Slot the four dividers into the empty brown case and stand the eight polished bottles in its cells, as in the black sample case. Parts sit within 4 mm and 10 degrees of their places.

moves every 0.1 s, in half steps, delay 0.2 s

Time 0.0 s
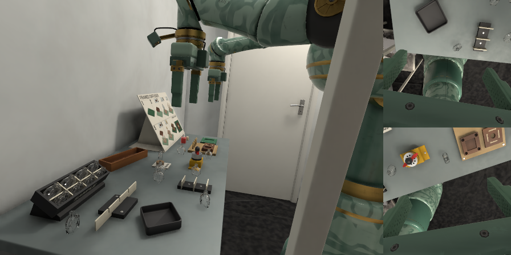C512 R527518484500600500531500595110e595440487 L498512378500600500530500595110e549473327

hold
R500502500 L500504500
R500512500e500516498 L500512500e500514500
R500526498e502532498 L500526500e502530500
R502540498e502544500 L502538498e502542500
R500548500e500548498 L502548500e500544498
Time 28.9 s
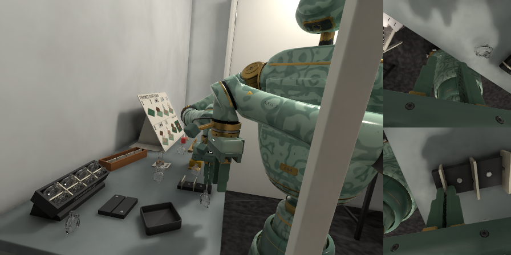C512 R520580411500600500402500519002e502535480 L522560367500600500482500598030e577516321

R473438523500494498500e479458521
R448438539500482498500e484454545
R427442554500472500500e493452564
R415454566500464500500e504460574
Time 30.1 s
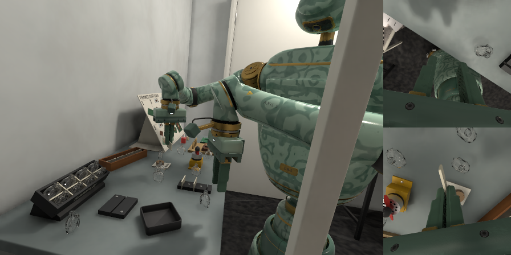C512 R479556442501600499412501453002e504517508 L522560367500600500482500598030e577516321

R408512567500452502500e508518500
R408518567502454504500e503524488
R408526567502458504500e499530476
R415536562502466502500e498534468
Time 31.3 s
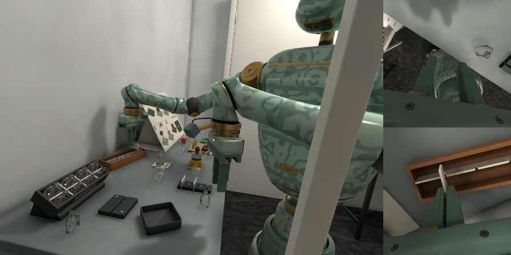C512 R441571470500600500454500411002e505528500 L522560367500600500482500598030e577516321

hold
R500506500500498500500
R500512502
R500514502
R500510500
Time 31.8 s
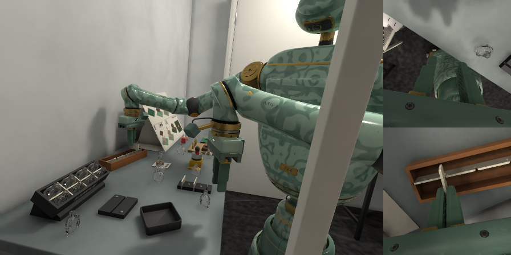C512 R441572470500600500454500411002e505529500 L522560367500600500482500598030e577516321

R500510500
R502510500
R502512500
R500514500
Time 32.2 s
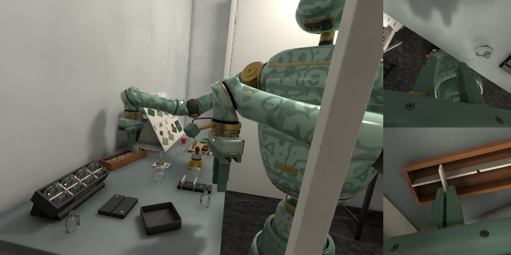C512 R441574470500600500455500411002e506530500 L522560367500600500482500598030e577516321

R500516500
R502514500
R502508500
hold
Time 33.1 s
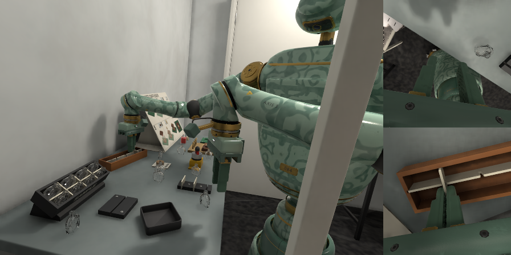C512 R441578470500600500454500411002e506531499 L522560367500600500482500598030e577516321

R500506500
hold
hold
hold
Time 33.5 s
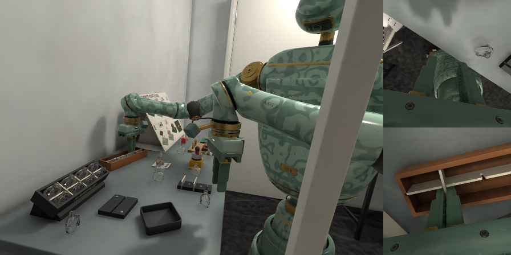C512 R441580470500600500454500411002e507532498 L522560367500600500482500598030e577516321

R502502500500500500512
hold
R500500500
hold
R500486502
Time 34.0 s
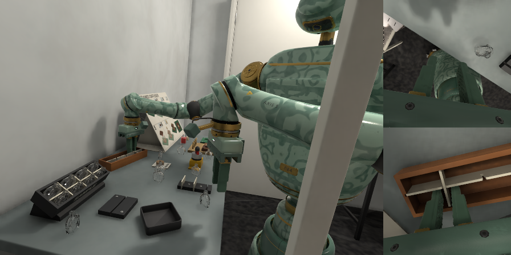C512 R441581470500600500454500411014e507532498 L522560367500600500482500598030e577516321

R502468502
R508454494
R519450483500504500500
R534454470500512498500
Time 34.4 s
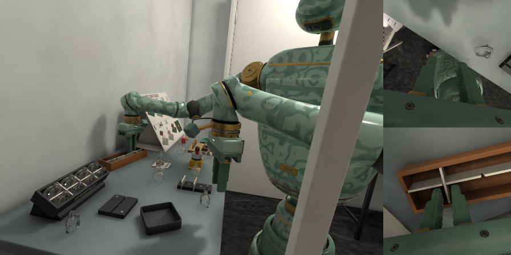C512 R441576470500600500454500411014e506530500 L522560367500600500482500598030e577516321

R554460453500520498500
R569466439500530498510
R578474432500540498500e501486516
R582480428498546498500e498488508
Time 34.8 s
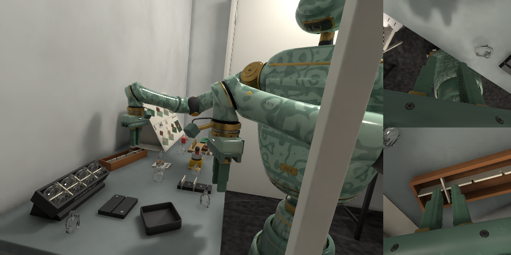C512 R449567462500600500446500416019e506526505 L522560367500600500482500598030e577516321

R582486426498548498500e494488502
R578488430500550498500e488488491
R578492430500552498500
R578496430498552498500
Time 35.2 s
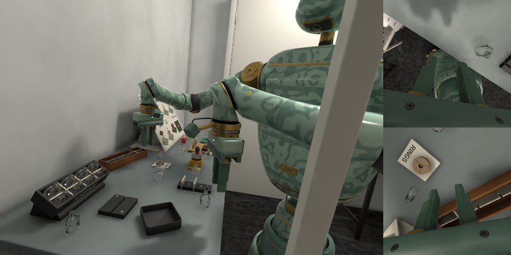C512 R464564449499600500424500435024e506524506 L522560367500600500482500598030e577516321

R580498428498552498500
R580500430500552498500
R580504428500552498500
R580508428500548498500e483514443
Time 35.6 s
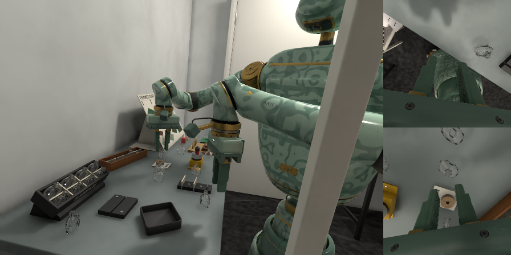C512 R479563435500600500406500467024e503523501 L522560367500600500482500598030e577516321

R580510426498546498500e485520435
R580516430498540500500
R573522436500532500500
R557526449500520498500
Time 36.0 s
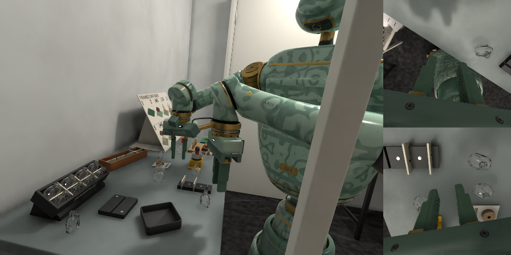C512 R498565418500600500400500506024e498526486 L522560368500600500482500598030e577516321

R536530466500510498500
R519526485498504500500
R508514494
hold
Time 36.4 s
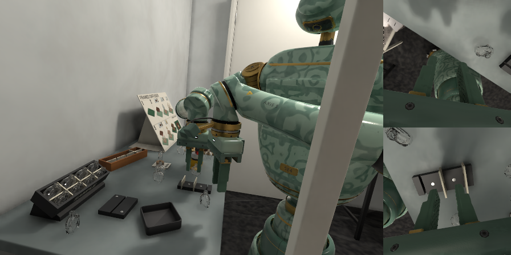C512 R508570409500600501402500518024e498529478 L522560367500600500482500598030e577516321

hold
hold
R502514498
R502530496e516526497
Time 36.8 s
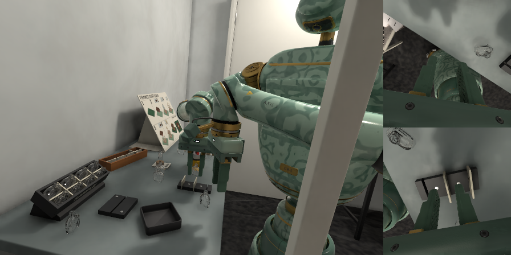C512 R509572408500600500402500519024e499530478 L522560367500600500482500598030e577516321

R502536496e520532497
R500534498
R500524498
R502516500
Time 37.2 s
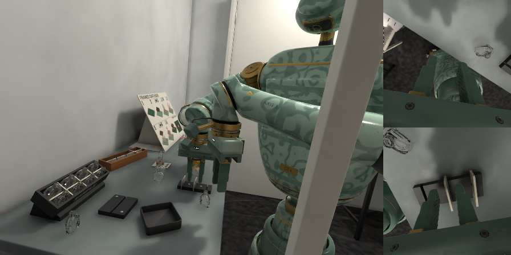C512 R509578407500600500402500519024e501534478 L522560367500600500482500598030e577516321

hold
hold
hold
R500500500500500500476
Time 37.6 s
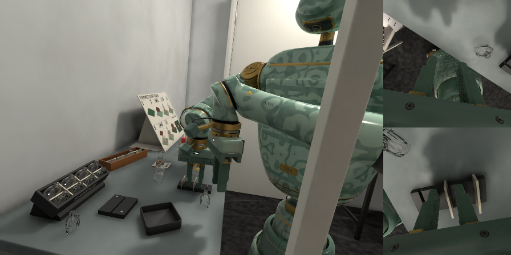C512 R509581407500600500402500519024e503537478 L522560367500600500482500598030e577516321

hold
hold
hold
R502488502
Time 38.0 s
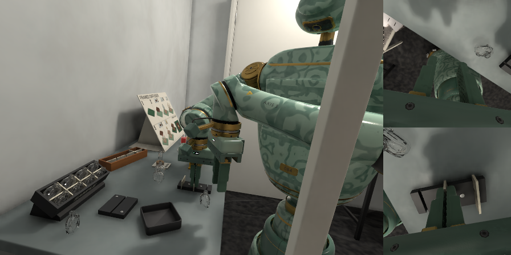C512 R509581407500600500402500519002e503537478 L522560367500600500482500598030e577516321

R502468502
R494450504500504500500
R482440509502506500500
R461438520502516500500
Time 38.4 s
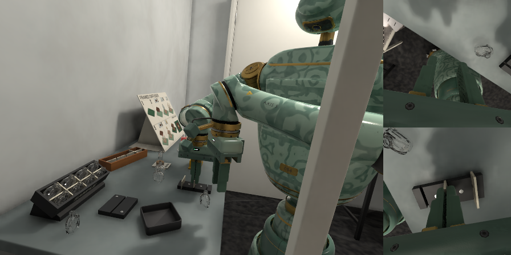C512 R508575408500600500402500520002e500533478 L522560367500600500482500598030e577516321

R440440531500530500500
R426448538500542498500e488456541
R422460542500550500500
R420470542500556500500
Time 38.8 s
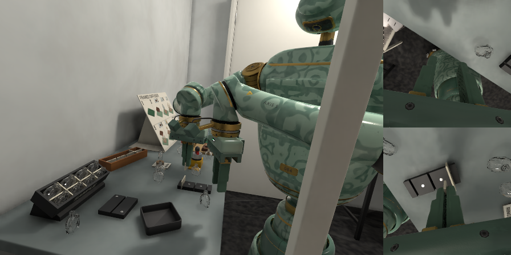C512 R499564412500600500406500534002e496524482 L522560367500600500482500598030e577516321

R420478542500560502500
R422484542500562502500
R424488540500562502500
R424490540500562500500
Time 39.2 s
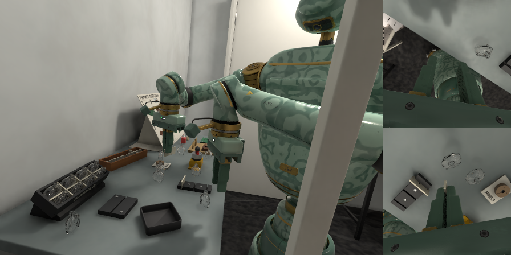C512 R482558421500600500428500570002e495517490 L522560367500600500482500598030e577516321

R422494542502562500500e499490512
R422498540500562502500
R422502540500562502500
R422504542500562502500
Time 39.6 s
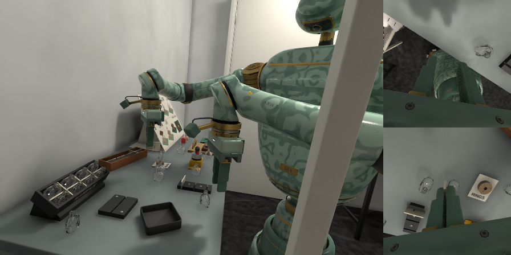C512 R466557430501600500466500594002e495513494 L522560368500600500482500598030e577516321

R420508544502562502500
R418514544502560502500
R416520544500556502500
R420530540500548504500
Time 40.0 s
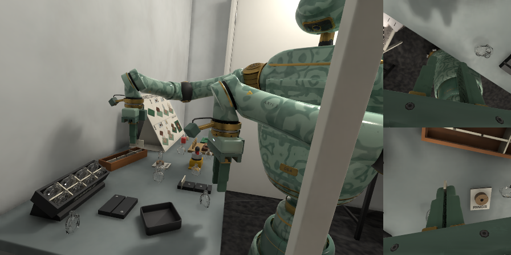C512 R449558438501600500511500599002e495511494 L522560368500600500482500598030e577516321

R426538538500538504500
R442542529502524504500
R465542518502512502500
R486532507
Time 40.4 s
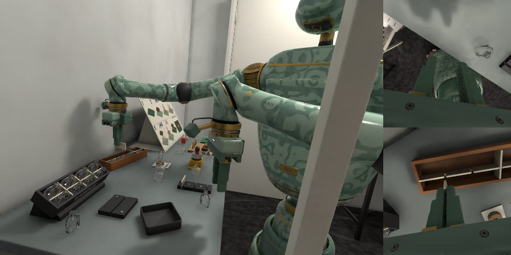C512 R433565447501600500543500590002e493512488 L522560367500600500482500598030e577516321

R496516502500500502500
hold
hold
hold
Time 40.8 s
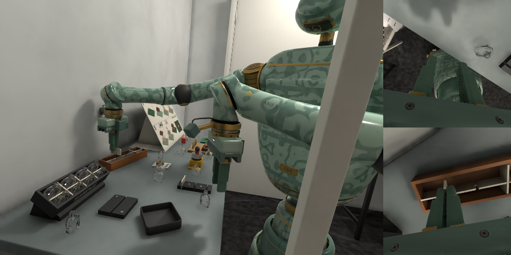C512 R429571449500600500546500589002e492514484 L522560367500600500482500598030e577516321

hold
R502498498
R502500496
R502506496
R502514496
R500514498
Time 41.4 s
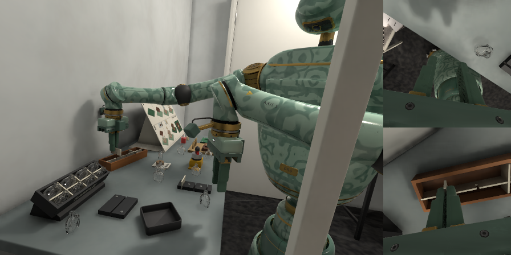C512 R430571448500600500546500589002e492514484 L522560367500600500482500598030e577516321

R500512500
R502510502
R502510500
R500510500
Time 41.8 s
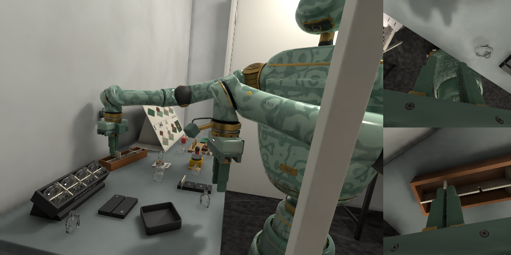C512 R430574448500600500546500589002e493515483 L522560367500600500482500598030e577516321

R500514500
R500516500
R502514500
hold
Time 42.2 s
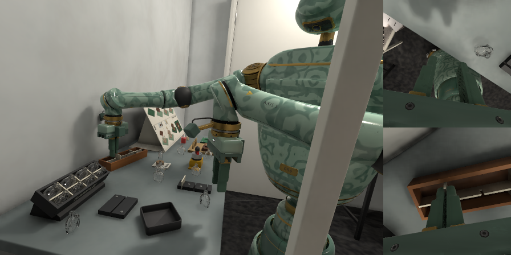C512 R430577448500600500546500589002e493516482 L522560367500600500482500598030e577516321

hold
hold
R500506500
R500512500
R502510500
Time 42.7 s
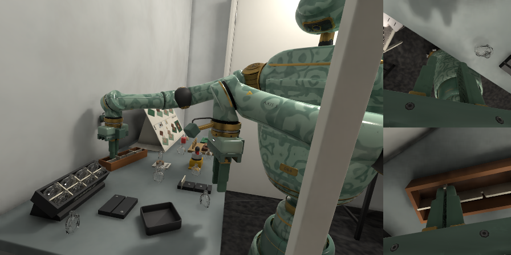C512 R430579448500600500546500589002e493517481 L522560367500600500482500598030e577516321

R502506500
hold
hold
hold
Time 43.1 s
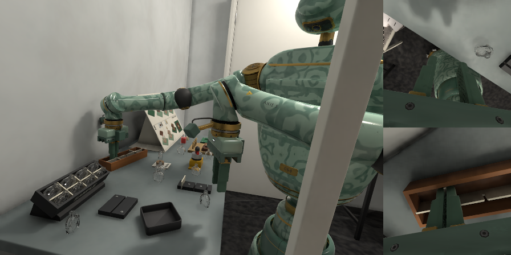C512 R430581448500600500546500589002e493518481 L522560367500600500482500598030e577516321

R500500500500500500512
hold
hold
hold
R502486500
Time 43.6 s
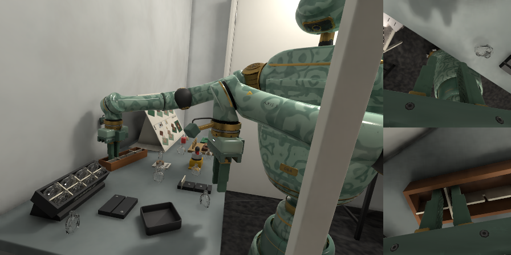C512 R430581448500600500546500589014e493518481 L522560367500600500482500598030e577516321

R502466500
R508452498500494500500
R518450493500484500500
R531458486500468500500
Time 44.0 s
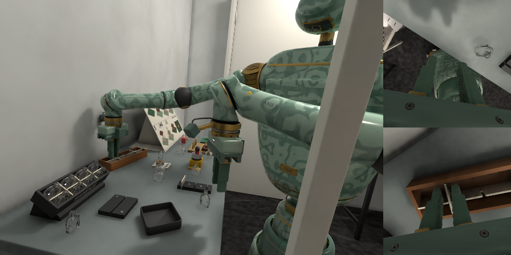C512 R430576448500600500546500589014e493517482 L522560367500600500482500598030e577516321

R541468480500448498500
R547476480500430498510
R549480480500420498500
R547484480500416498500
